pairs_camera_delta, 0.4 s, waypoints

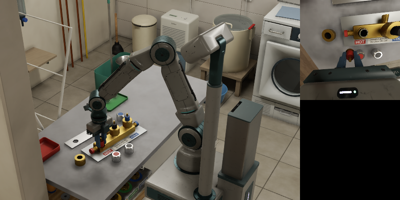R -214 187 2057, 1 84 55, 69 -40 61, 22. Base. Camera 1387, 0 -84 -55

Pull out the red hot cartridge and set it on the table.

position x=+7 y=+71 z=-16 rotation rx=-0.2 ry=-0.1 rz=+0.0 grip=-22 | base forward=+0 left=+0 turn_left=+0.0
